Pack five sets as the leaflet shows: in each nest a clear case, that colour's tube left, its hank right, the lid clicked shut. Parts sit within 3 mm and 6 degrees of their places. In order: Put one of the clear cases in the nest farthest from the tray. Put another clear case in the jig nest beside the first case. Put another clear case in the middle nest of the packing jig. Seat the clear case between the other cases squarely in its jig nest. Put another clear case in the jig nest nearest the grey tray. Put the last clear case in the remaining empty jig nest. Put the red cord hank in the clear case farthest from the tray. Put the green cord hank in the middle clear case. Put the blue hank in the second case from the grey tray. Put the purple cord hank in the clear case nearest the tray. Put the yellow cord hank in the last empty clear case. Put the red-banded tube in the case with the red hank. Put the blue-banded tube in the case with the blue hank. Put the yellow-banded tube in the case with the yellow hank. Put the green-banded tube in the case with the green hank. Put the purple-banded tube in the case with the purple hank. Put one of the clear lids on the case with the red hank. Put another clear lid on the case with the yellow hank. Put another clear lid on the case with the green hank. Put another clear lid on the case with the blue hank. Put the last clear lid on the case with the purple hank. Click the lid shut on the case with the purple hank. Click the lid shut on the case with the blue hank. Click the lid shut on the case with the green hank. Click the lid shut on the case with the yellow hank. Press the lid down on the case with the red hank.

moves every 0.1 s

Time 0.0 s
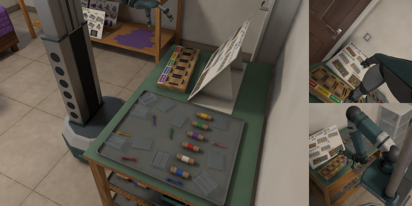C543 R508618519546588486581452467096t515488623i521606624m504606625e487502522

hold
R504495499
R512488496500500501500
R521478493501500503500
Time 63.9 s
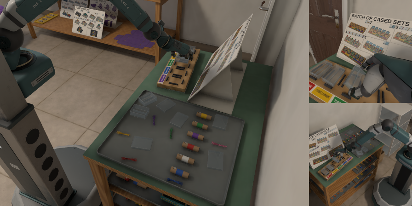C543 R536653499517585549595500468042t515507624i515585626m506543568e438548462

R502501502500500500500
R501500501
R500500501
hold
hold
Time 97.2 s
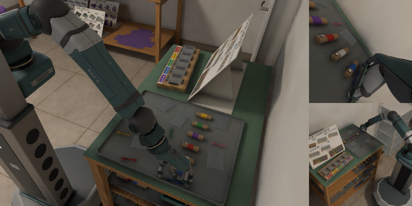C543 R517670346494599484593500464048t515504624i515589625m506544574e435561399

hold
Rt500507500i500493500
Rt500502500i500497500
Rt500506500i500494500m500500499
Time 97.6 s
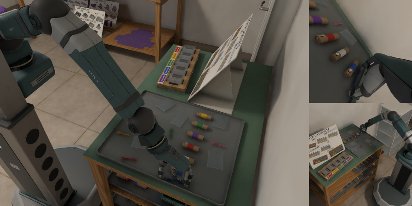C543 R517670346494599484593500464044t515506624i515586625m506544574e435561399

Rt500506500i500494500m500500497
hold
Rt501506500i501495500m500500497
Rt501505500i501495500m500500497
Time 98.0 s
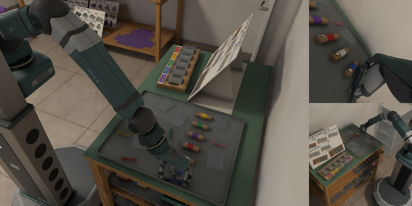C543 R517670346494599484593500464037t515511624i515582625m506544570e435561399

Rt501505500m500500497
Rt500505500
R500501501t500505500i500495500
R495501503
R490501506
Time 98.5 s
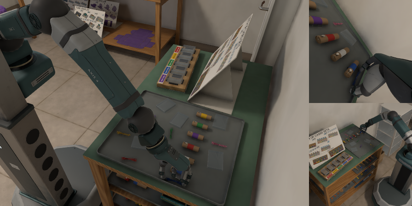C543 R516670346494599484593500464035t515512624i515581625m506544568e435561400

R486501508
R486501510501502499500
R488501508504505498500
R490501506506509498500
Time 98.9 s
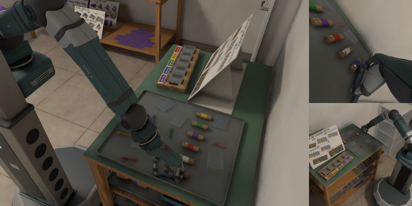C543 R511670350495599486592499461034t514513624i515581625m506544568e433556401

R492502505508512496500
R494502504509513495500
R494502504509514495500
R494502504509515494500t504503500i501494500
